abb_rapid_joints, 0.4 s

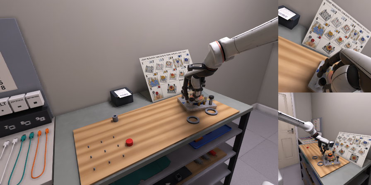R joints 27 -4 118 -11 34 -4, 550 -226 888, 0 1 -100, 87 -49 0, 0, tips 3 52 176, 40 82 177, 9 63 99, -14 58 88, -31 57 80. Torso joints 332. Base. Camera 187 414 1257, 71 -56 -42, -65 -76 -8
MoveAbsJ [26.7,-4.1,117.7,-11.0,34.2,-4.1], vmax, fine, tool0;
g_MoveTo 0.0;
Set_thumb [3.4,52.0,176.4];
Set_index [40.2,81.6,177.4];
Set_middle [9.4,63.3,99.5];
Set_ring [-13.5,58.1,88.5];
Set_little [-30.6,56.7,79.9];
Set_torso [331.8];
Set_base [0.0,0.0,0.0];

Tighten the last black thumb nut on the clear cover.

MoveAbsJ [26.6,-4.1,117.7,-11.1,34.2,-4.0], vmax, fine, tool0;
Set_thumb [13.6,57.4,175.8];
Set_index [33.5,76.2,175.8];
Set_middle [9.4,63.2,98.7];
Set_ring [-13.6,58.2,88.2];
Set_little [-30.2,56.7,80.0];
Set_base [-0.1,0.0,0.0];
